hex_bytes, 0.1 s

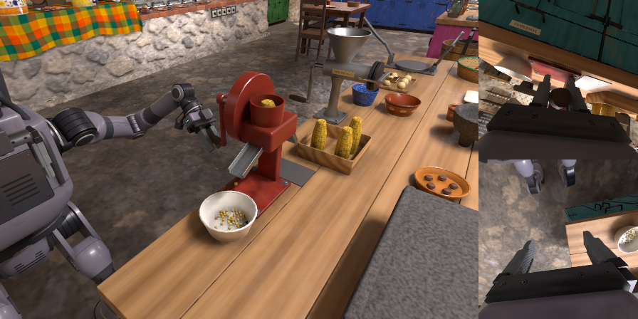R -388 316 389, 0 100 0, 61 0 79, 94. L -86 507 818, 51 67 -54, 61 16 78, 31. Camera 1445, -1 57 82, 100 1 0

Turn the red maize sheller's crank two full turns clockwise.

8008008008008008000007FC8087FB800800800FFF
